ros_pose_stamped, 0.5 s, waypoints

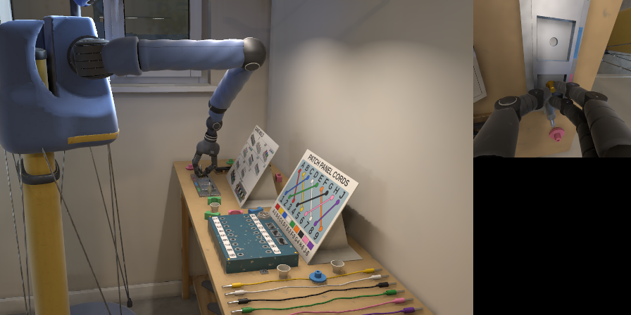R 597 11 899, -13 24 -96, -96 23 19, 0, tips 0 -13 176, 15 12 179, -15 4 176. Base. Camera -225 -1920 1566, 45 85 -27, 89 -46 2
pose: {position: {x: 0.5965, y: 0.0111, z: 0.8985}, orientation: {x: -0.607, y: 0.783, z: 0.135, w: 0.021}}
gripper: {position: 0.0000}
thumb: {thumb_x: 0.0000, thumb_y: -0.0128, thumb_z: 0.1759}
index: {index_x: 0.0152, index_y: 0.0124, index_z: 0.1787}
middle: {middle_x: -0.0152, middle_y: 0.0044, middle_z: 0.1757}
base: {forward: 0.0000, left: 0.0000, turn_left: 0.000}

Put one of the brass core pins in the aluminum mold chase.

pose: {position: {x: 0.5966, y: 0.0110, z: 0.8987}, orientation: {x: -0.607, y: 0.783, z: 0.135, w: 0.021}}
gripper: {position: 0.0081}
thumb: {thumb_x: 0.0000, thumb_y: -0.0170, thumb_z: 0.1758}
index: {index_x: 0.0152, index_y: 0.0164, index_z: 0.1786}
middle: {middle_x: -0.0152, middle_y: 0.0095, middle_z: 0.1756}
base: {forward: 0.0000, left: 0.0001, turn_left: 0.000}
